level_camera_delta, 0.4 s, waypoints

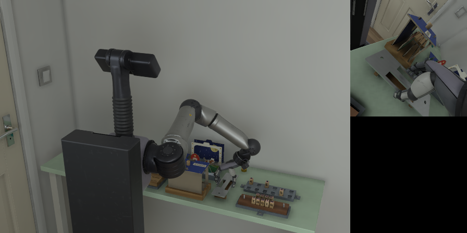R 200 882 1477, -4 99 -10, -92 0 40, 53, tips 13 5 105, 17 71 106, 3 71 105, -11 71 102. Base. Camera 917, 0 36 93, 100 1 0

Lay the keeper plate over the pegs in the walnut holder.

R524461476500534500485t500518499i500491499m500494499r500498500 B500500500
